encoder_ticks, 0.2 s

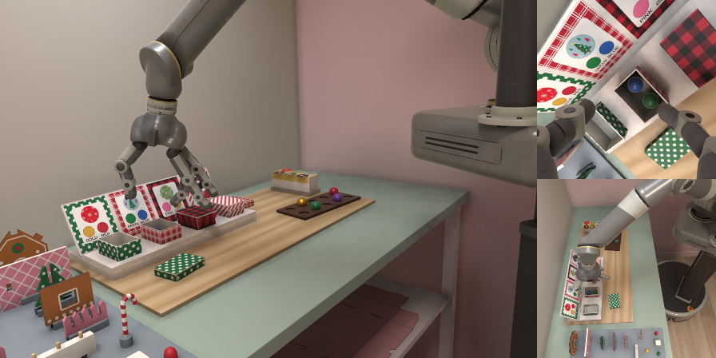R joints -71 50 -18 81 8 44 142, 430 607 136, 14 19 -97, -28 -93 -22, 71, tips 0 -48 177, 30 124 157, 0 47 179, -30 117 163. Torso joints 793. Base. Camera -497 637 371, 93 -29 -24, -31 -95 -5
1245,2619,1846,2966,2140,2552,3662,71,0,-48,177,30,124,157,0,47,179,-30,117,163,793,0,0,2048

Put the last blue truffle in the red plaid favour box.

1250,2617,1866,2954,2057,2553,3536,122,0,-77,176,30,125,157,0,75,178,-30,125,157,793,0,0,2048
